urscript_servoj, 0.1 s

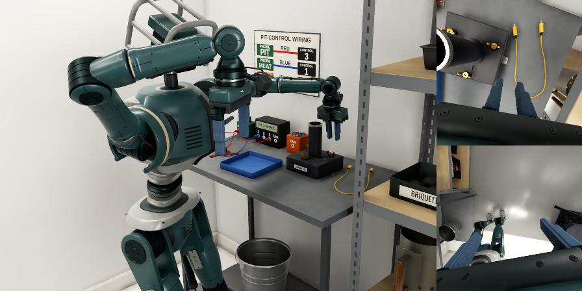R joints -14 132 37 95 -47 101 -152, 383 -327 441, 0 0 -100, 0 -100 0, 110. L joints 83 87 -80 92 81 -91 74, 398 560 180, 5 14 -99, 94 -35 0, 24. Torso joints 477. Base. Camera 794 -1191 752, -44 84 -32, 89 45 -5
servoj([-0.2391, 2.3082, 0.6384, 1.6499, -0.8211, 1.7567, -2.6562]) # right
rq_move(0) # right
servoj([1.4478, 1.5128, -1.3985, 1.6011, 1.4200, -1.5841, 1.2909]) # left
rq_move(199) # left
set_torso([0.477])
set_base([0.000, 0.000, 0.0000])

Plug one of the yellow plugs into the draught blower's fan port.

servoj([1.3980, 1.3725, -1.4116, 1.2933, 1.3997, -1.5086, 1.2994]) # left
rq_move(206) # left
set_base([0.000, 0.000, -0.0001])
